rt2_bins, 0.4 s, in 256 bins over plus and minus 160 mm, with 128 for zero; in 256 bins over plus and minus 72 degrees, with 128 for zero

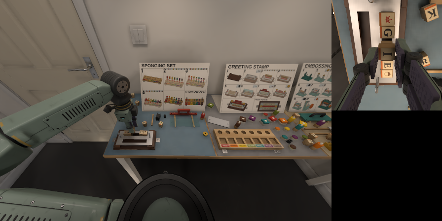R 556 166 93, 0 0 -100, 100 -1 0, 23. Base. Head 0 46. Camera 237 0 539, 70 0 -72, 0 -100 0

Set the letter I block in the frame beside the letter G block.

0 128 128 126 128 128 128 216 128 128 128 128 128
